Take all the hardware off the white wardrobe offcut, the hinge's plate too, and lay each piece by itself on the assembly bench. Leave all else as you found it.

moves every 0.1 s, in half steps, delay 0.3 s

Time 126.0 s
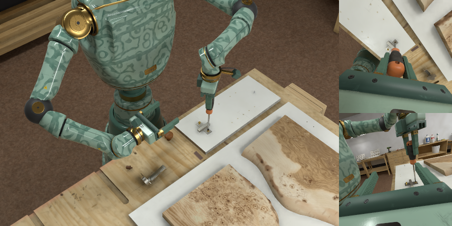C548 R493802530576489564565500424096e387779511 L529803537501600500483500402032e562750601

L500506500497392502500
L498506501497398502500
L498506501498436501500
L500506500498476501500
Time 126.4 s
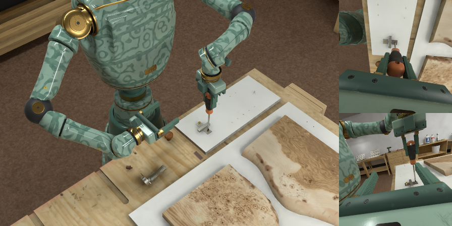C548 R493802530576489564565500424096e387779511 L529803537501600500553500415032e561755601

hold
hold
L500498500
L500492500498508501500
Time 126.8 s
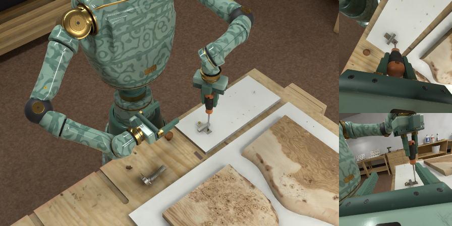C548 R493802530576489564565500424096e387779511 L529802538501600501591499459032e561758601

L500490500500542500500
L500492500500580500500
L500496500500598500500
L500498500500598500500
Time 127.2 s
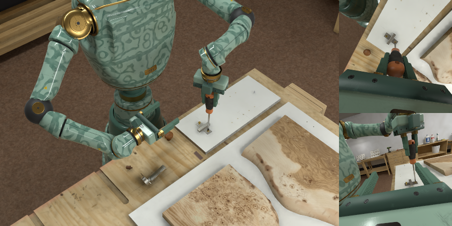C548 R493803530576489564565500424096e387779511 L529802537501600500588500453032e561758601

L500498500502600499500
L500498500502600499500
L499498498500600500500
L500498500500600500500
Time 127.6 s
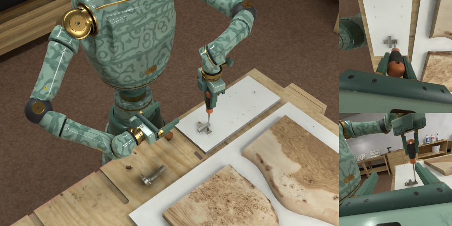C548 R493802530576489564565500424096e387779511 L529801537500600500543500410032e562752601

L500498500500600500500
L498498501500600500500
L498498501502600499500
L498498501500600497500
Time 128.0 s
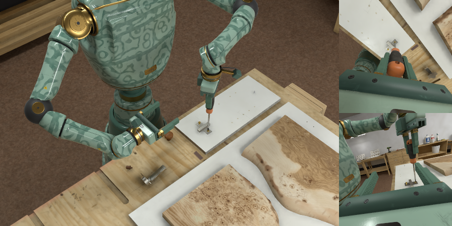C548 R493802530576489564565500424096e387779511 L529801537500600500469500405032e563747601

L498498501500600500500
L498498501500598500500
L498498501500600500500
L497498502500600500500
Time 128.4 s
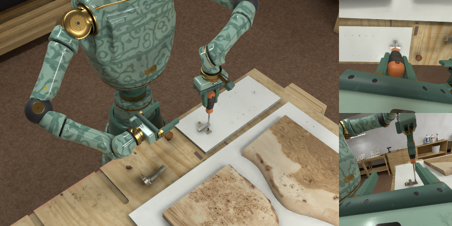C548 R493802530576489564565500424096e387779511 L529801537500600499407500463032e563742601

L497498502502598499500e499492498
L498498501500598497500
L500498503500598500500
L500498503500600500500
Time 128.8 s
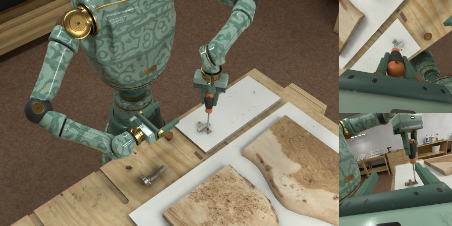C548 R493802530576489564565500424096e387779511 L528801537499600499404499528032e563738601

L500500503502602499500
L500498503502602499500
L500498500502600499500
L501500502502594499500
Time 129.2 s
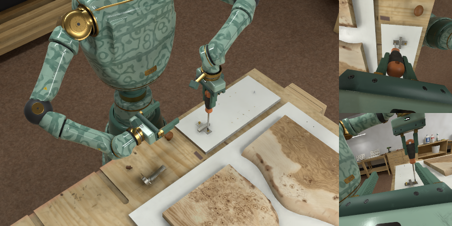C548 R493802530576489564565500424096e386780511 L528801538499600499450500586032e562735601

L501506502500572500500
L500512503500540500500
L500510500500480500500
L500504500498424501500
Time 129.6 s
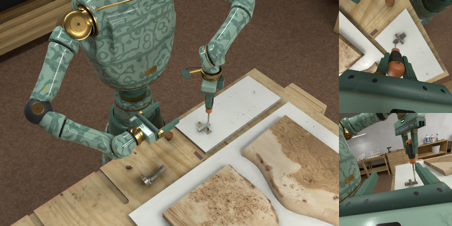C548 R493802530576489564565500424096e386780511 L528802538499600500529500596032e561732601

L500504500498400501500
L500504500498394501500
L499504498498394501500e504522502
L500504500498394501500
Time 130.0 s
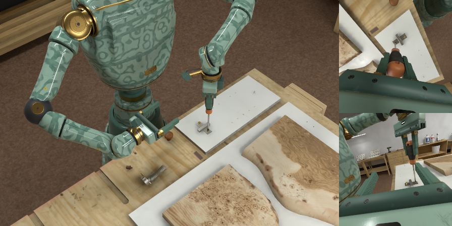C548 R493802530576489564565500424096e387780511 L528803538500600500504500600032e561733600

L500504500497394502500
L502504499497394502500
L500504497500394503500
L500504497500396503500
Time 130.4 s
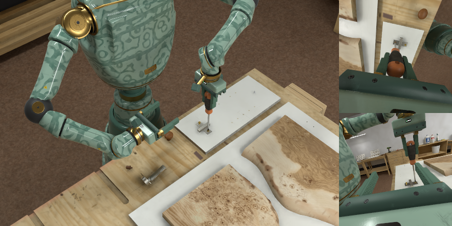C548 R493802530576489564565500424096e387779511 L528803538500600500432500573032e562736601

L500506500498396501500
L500506500497394502500
L500506500497394502500e505532504
L500506500498396501500
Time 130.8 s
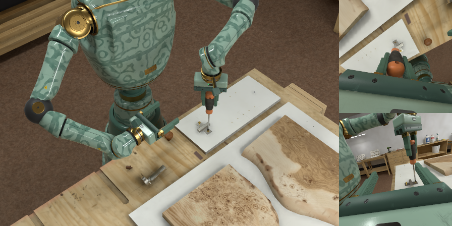C548 R493802530576489564565500424096e387779511 L529802537500600500400500503032e562739601

L500506500498394501500
L500506500497394502500
L501506502497394502500
L500506500497394502500
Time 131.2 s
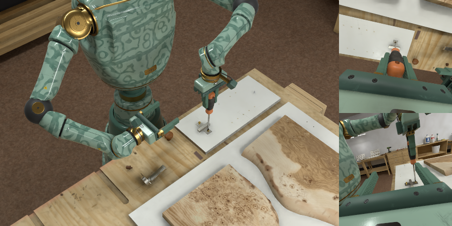C548 R493802530576489564565500424096e387780511 L529802537501600500428501431032e563744601

L500506500498394501500
L500506500498394501500
L500506500497396502500e498534501
L500506500497396502500
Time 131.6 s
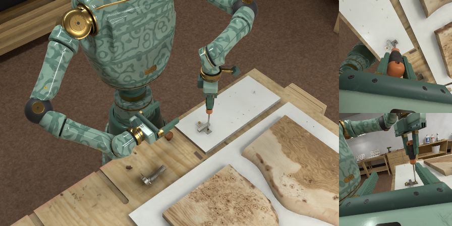C548 R493802530576489564565500424096e387779511 L529802537501600500499500400032e563748601

L498506501497394502500
L498506501497400502500
L500506500498438501500
L500506500500478503500
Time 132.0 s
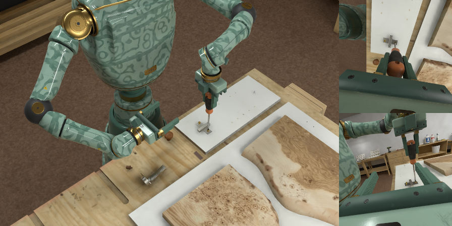C548 R493802530576489564565500424096e387780511 L529802538501600501570500428032e562753601

hold
L500506500498498501500
hold
hold
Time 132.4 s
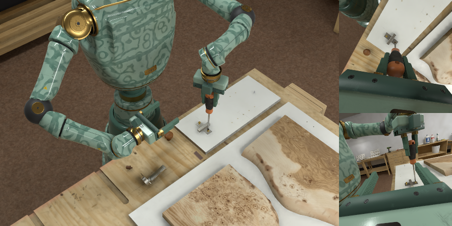C548 R493802530576489564565500424096e387780511 L529802538501600501591500459032e561756601

L500498500
L500490500498506501500
L500490500500542500500
L498494501500580500500
L500496500500596500500e504482502
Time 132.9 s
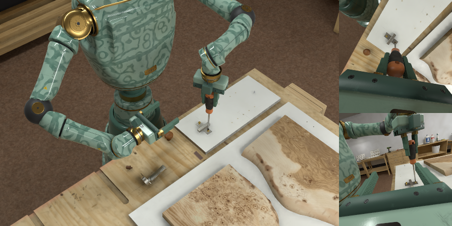C548 R493802530576489564565500424096e387780511 L529802538501600501591500459032e561756601

L502498499500598500500
L500500500502600499500
L500498500500600497500
L499496498500600500500
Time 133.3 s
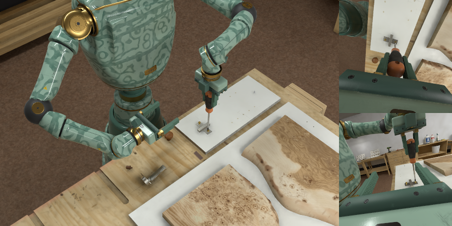C548 R493802530576489564565500424096e387780511 L529801537500600500560500420032e562753601

L500498500500600500500
L498498501500602500500
L498498501500600500500
L498498501500600500500
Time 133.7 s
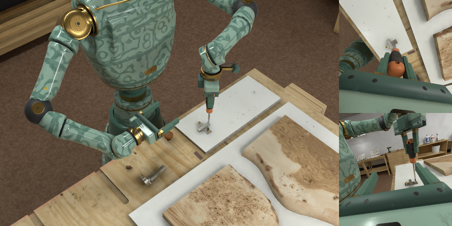C548 R493802530576489564565500424096e387780511 L529801537501600500488500401032e563747601

L498498501500598497500
L500498500500600497500
L498498501500600500500e500490500
L498498501500600500500
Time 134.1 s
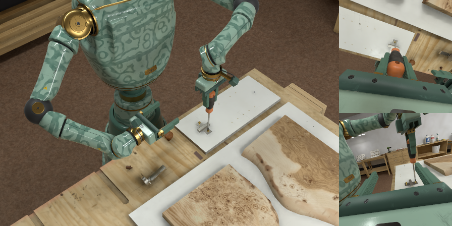C548 R493802530576489564565500424096e387780511 L529801537500600499422499437032e563743601

L498500501502600499500
L498498501502600499500
L497498502500600500500
L497498502500600500500
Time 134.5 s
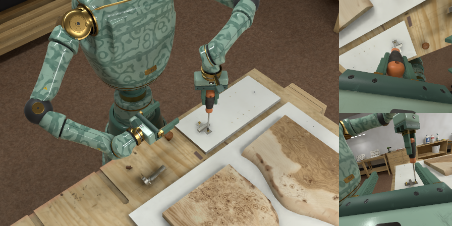C548 R493803530576489564565500424096e387780511 L529801537500600499400500509032e563739601

L500498503502600499500
L500498503502600499500
L500498503500600500500
L500498503500600500500
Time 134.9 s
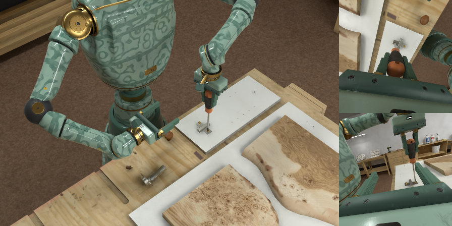C548 R493802530576489564565500424096e387780511 L528801537499600499434500575032e562735601

L501500502502596499500
L501506502502574499500
L500512500500540500500
L498510501500480500500
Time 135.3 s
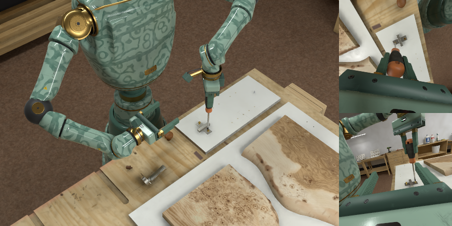C548 R493802530576489564565500424096e387780511 L528801538499600500505500600032e562732601

L498506501498424501500e506522501
L500506500498398501500
L502506499500394503500
L500506500498394501500
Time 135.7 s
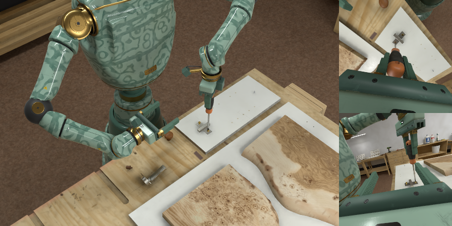C548 R493802530576489564565500424096e387780511 L528802538499600501537500593032e561732600

L500506500498394501500
L500506500498394501500
L500506500498394501500
L500506500498396501500
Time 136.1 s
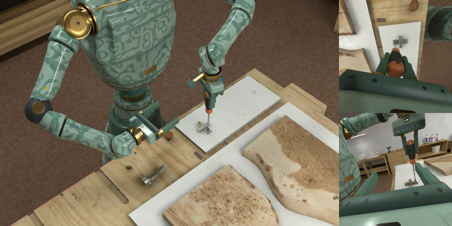C548 R493802530576489564565500424096e387779511 L528802538500600500455500590032e562735601

L502504499500396503500
L502504499497394502500
L500504500498394501500e503528500
L500504500498396501500
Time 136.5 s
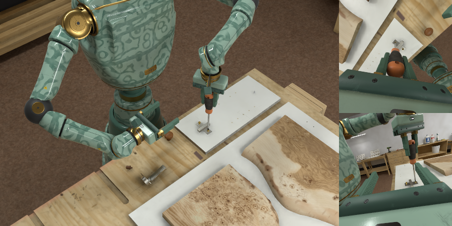C548 R493802530576489564565500424096e387779511 L528802537500600500405500532032e562738601

L500506500497394502500
L501506502497394502500
L501506502497394502500
L500506500498394501500
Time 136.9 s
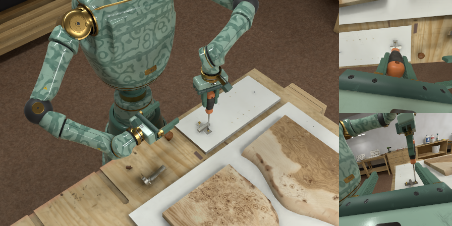C548 R493803530576489564565500424096e387780511 L529802537501600500411501455032e563743601

L500506500500394503500
L500506500497394502500
L500506500497394502500
L500506500498394501500e497536502
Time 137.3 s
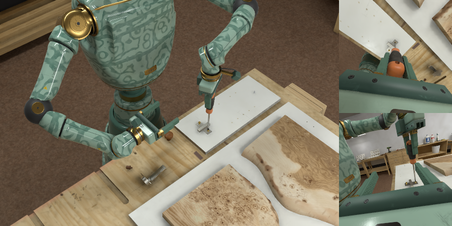C548 R493802530576489564565500424096e387780511 L529802537501600500469500405032e563747601

L500506500498396501500
L498506501497394502500
L498506501497400502500
L500506500497438502500
